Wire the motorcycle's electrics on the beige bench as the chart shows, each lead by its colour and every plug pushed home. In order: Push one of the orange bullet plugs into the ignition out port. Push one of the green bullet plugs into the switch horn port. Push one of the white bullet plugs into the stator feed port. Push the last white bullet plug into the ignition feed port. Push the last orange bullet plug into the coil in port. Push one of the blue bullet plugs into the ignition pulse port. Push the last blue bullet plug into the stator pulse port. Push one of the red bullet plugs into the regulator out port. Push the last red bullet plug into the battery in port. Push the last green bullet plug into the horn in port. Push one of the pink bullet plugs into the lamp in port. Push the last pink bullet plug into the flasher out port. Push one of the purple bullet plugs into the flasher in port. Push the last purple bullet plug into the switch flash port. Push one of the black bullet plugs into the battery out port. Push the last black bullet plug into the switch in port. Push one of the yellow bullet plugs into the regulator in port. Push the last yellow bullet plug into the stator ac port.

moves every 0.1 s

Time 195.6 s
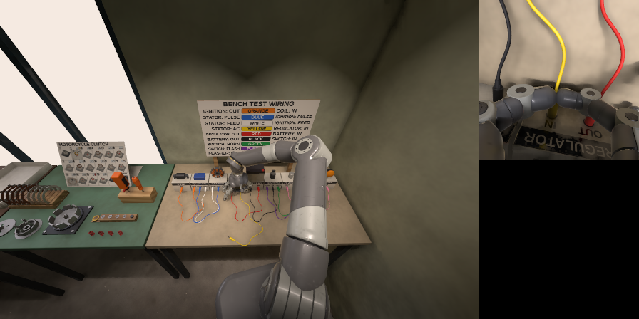C543 R499717410506600505402507484000t500485659i530602672m500507660r470602673e557592355

R501496500t500482500i500521487m500522499r500519488
R500497499t500480502i500516489m500526501r500516489
R499500499t500487502i500511491m500515501r500510492
R499500499t500494501m500506501r500505496
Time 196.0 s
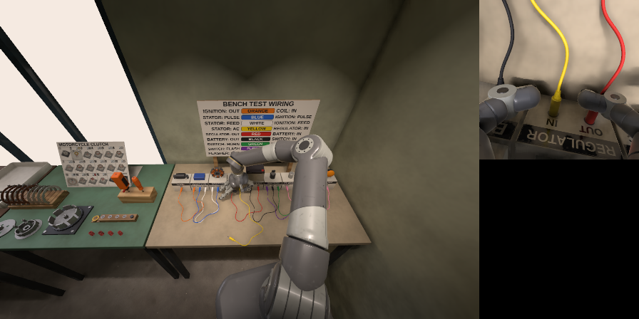C543 R499716410507600506402507484041t500467659i530623659m500531660r470619662e557591354

R499497498t500499500r500508493
R498491495500499501500t500501499r500511490
R498485490499497501500i500503497r500511489
R499479478499494501500r500503497
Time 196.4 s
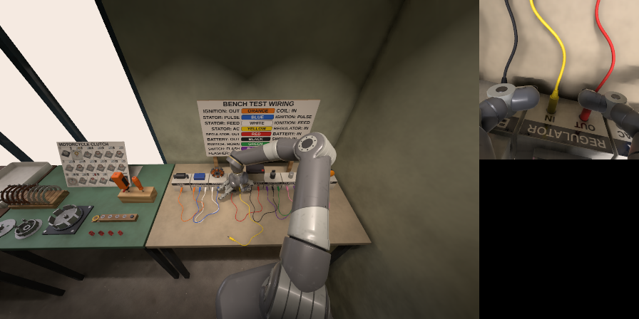C543 R498711407506600505402506480041t500467658i530622659m500531660r470626655e558588353

R498476465499491501500e514476484
R499482456499486501500r500499501e516478483
R497491451498482501500r500501499e514482485
R496496449497480502500e512486487
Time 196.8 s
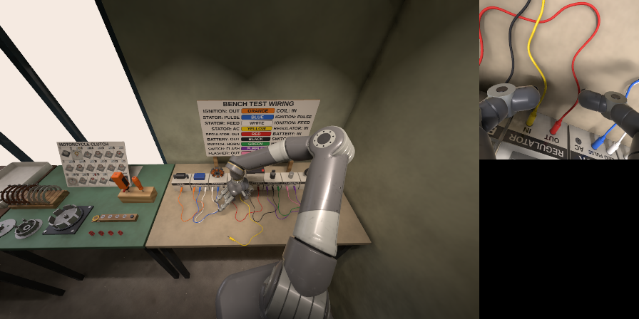C543 R497705386502600505409504458041t500467658i530622659m500531660r470624658e564578346

R495499449497479502500e511489488
R495501449497479501500e508491491
R495503448497480501500e505493493
R495504449497479501500e503494495
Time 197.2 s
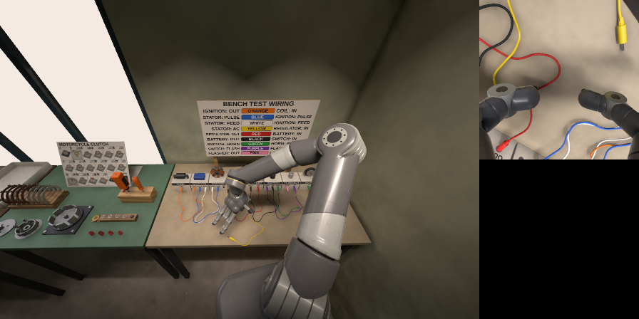C543 R494705363499600502428501431041t500467658i530622659m500531660r470623658e568573341

R496507450497480501500e500498498
R495511452497483501500e497502503
R495516457497485501500e493507508
R497521468498490500500e491512512
